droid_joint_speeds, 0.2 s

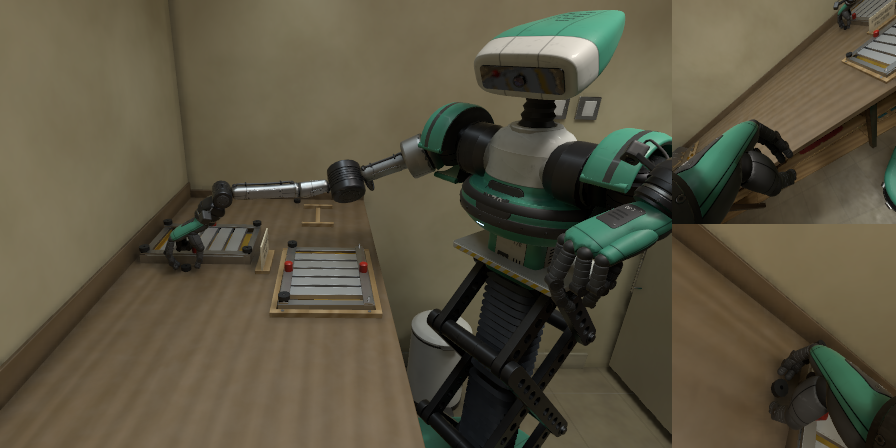R joints 55 39 -24 41 32 -54 19, 643 -537 22, 1 1 -100, 87 -50 1, 40, tips 15 19 124, 24 74 125, 7 74 125, -10 40 66, -21 39 60. L joints 70 115 -46 136 115 -62 -2, 327 310 284, -1 0 -100, -88 48 1, 16, tips 15 -31 125, 23 -61 126, 7 -62 126, -10 -40 66, -21 -39 59. Torso joints 301. Base. Camera 844 552 573, -49 -79 -38, -86 52 3

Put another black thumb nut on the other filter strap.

[0.01, -0.03, -0.01, -0.07, -0.01, 0.05, -0.01, 0.58, 0.000, 0.000, 0.000, 0.000, 0.000, 0.000, 0.000, 0.000, 0.000, 0.000, 0.000, 0.000, 0.000, 0.000, 0.000, 0.00, 0.00, 0.00, 0.00, 0.00, 0.00, 0.00, 0.84, 0.000, 0.000, 0.000, 0.000, 0.000, 0.000, 0.000, 0.000, 0.000, 0.000, 0.000, 0.000, 0.000, 0.000, 0.000, 0.000, 0.000, 0.000, 0.00]
